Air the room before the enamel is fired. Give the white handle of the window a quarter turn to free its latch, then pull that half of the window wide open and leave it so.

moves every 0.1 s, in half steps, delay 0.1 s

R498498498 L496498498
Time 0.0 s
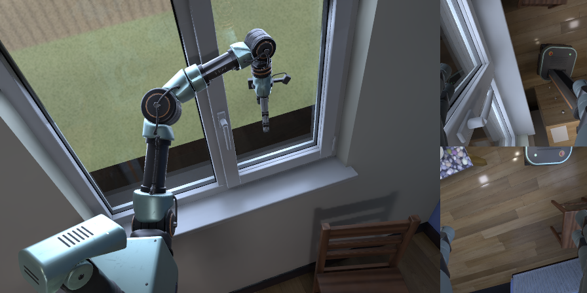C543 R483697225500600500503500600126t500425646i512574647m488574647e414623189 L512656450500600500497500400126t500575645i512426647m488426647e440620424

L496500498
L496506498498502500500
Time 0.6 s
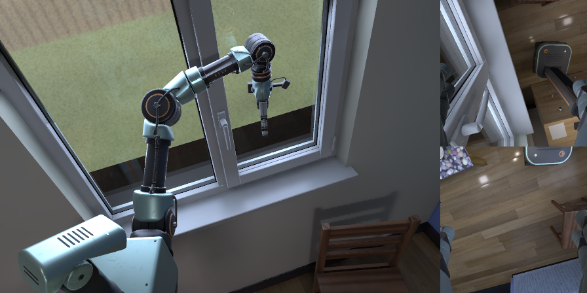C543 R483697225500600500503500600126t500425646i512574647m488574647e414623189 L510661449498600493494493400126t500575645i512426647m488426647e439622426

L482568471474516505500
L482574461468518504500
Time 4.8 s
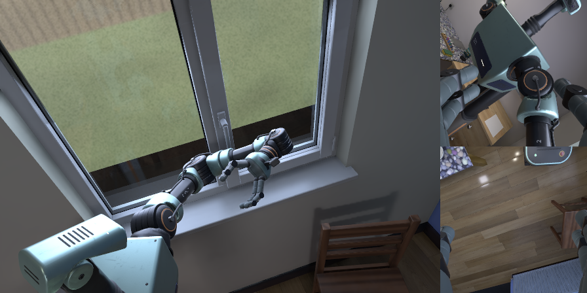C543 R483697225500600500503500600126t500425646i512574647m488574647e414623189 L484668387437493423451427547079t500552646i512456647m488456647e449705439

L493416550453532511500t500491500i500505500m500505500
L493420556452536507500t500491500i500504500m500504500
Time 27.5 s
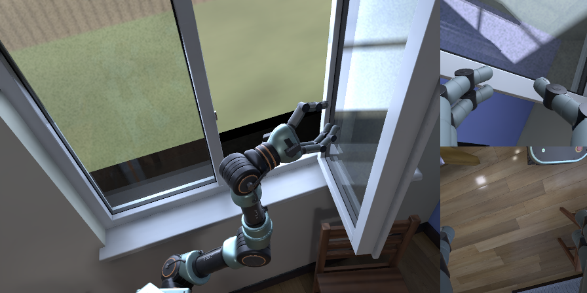C543 R483771225500600500503500600126t500425646i512574647m488574647e414697189 L542616388587485547472407524044t500531645i512470646m488470647e492703362

hold
hold
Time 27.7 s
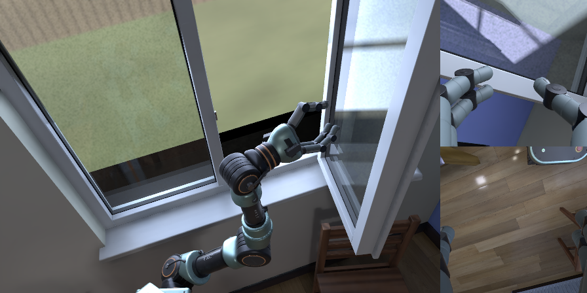C543 R483771225500600500503500600126t500425646i512574647m488574647e414697189 L542616388587485547472407524044t500531645i512470646m488470647e492703362

hold
hold
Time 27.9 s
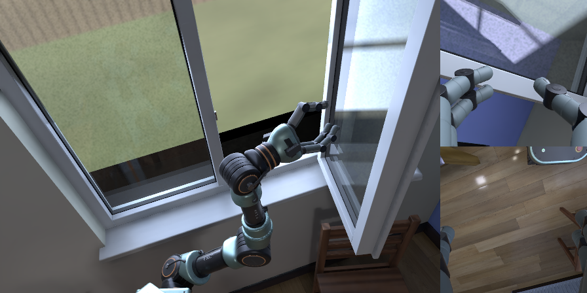C543 R483771225500600500503500600126t500425646i512574647m488574647e414697189 L542616388587485547472407524044t500531645i512470646m488470647e492703362

hold
hold
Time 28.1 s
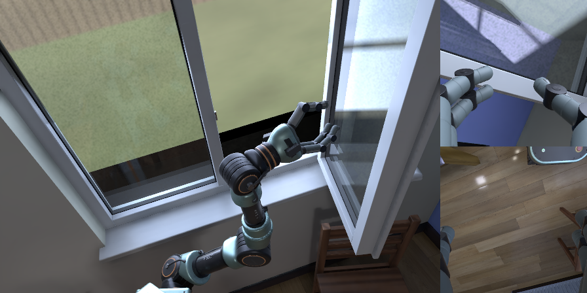C543 R483771225500600500503500600126t500425646i512574647m488574647e414697189 L542616388587485547472407524044t500531645i512470646m488470647e492703362

done
